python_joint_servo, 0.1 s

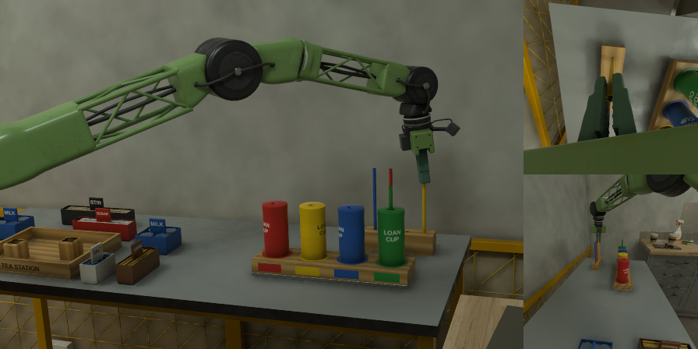R joints -2 69 36 -3 68 25, 1203 28 171, 11 -4 -99, -38 -93 0, 7. Torso joints 727. Base. Camera 192 -1573 675, 34 91 -24, 93 -36 -5
arm.servo_j([-0.034, 1.207, 0.636, -0.051, 1.191, 0.435])
arm.gripper.move(0.007)
torso.move(0.727)
base.move(0.000, 0.000, 0.000)

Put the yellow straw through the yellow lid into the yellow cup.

arm.servo_j([-0.034, 1.204, 0.632, -0.051, 1.197, 0.435])
